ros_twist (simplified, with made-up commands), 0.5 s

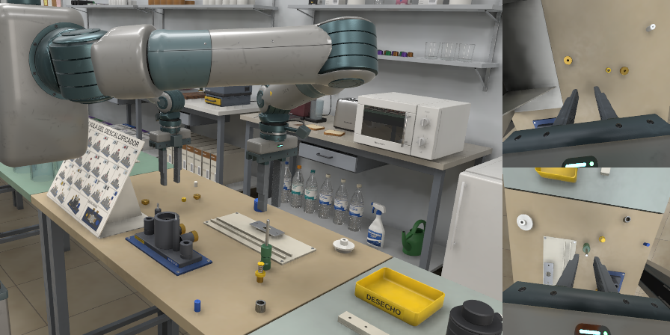R 508 -265 178, 0 -1 -100, -100 0 0, 36. L 537 220 101, 0 0 -100, 100 1 0, 39. Base. Camera -276 -1027 590, 66 70 -28, 74 -67 5

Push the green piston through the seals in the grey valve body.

right_twist: {linear: {x: -0.003, y: -0.002, z: -0.041}, angular: {x: 0.00, y: 0.00, z: 0.00}}
right_gripper: {position: 0.036}
left_twist: {linear: {x: 0.000, y: 0.000, z: 0.000}, angular: {x: 0.00, y: 0.00, z: 0.00}}
left_gripper: {position: 0.039}
cmd_vel: {linear: {x: 0.000, y: 0.000}, angular: {z: 0.000}}
